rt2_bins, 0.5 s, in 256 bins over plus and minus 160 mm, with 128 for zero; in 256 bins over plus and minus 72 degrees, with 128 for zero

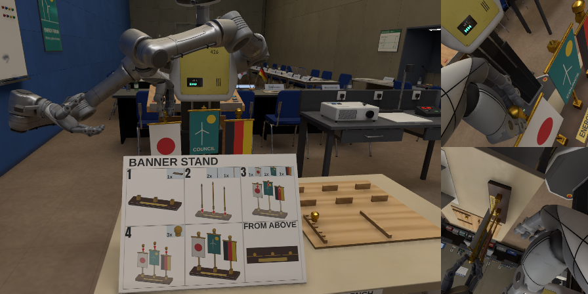R 407 -428 293, 23 91 33, -10 36 -93, 104, tips 9 -10 133, 25 112 135, 7 113 135, -11 113 131. L 495 -175 312, -1 1 -100, 89 -45 -1, 19, tips 16 -33 133, 25 -65 135, 6 -71 135, -11 -63 131. Base. Camera 1476 -156 509, -94 16 -31, 16 99 2

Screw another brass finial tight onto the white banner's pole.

0 128 128 128 128 128 128 0 128 128 128 128 128 128 128 128 128 128 128 128 129 129 128 127 127 199 179 127 132 128 128 120 129 128 124 128 128 119 128 128 128 128
